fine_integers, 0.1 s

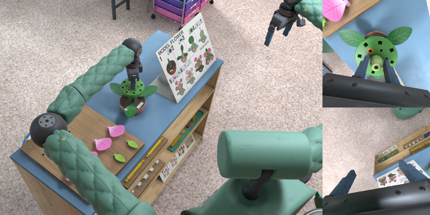R 493 -651 429, 0 0 -100, 0 100 0, 110. L 816 -128 177, 0 0 -100, 91 -42 0, 36. Camera -77 450 1293, 48 -42 -77, -60 -80 5
49346,-65059,42907,-11,-31383,-46,11000,81639,-12820,17721,26469,16889,31,3640

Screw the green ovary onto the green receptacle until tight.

49317,-65047,42922,-19,-31384,-43,11000,81615,-12782,17658,21908,22518,36,3640
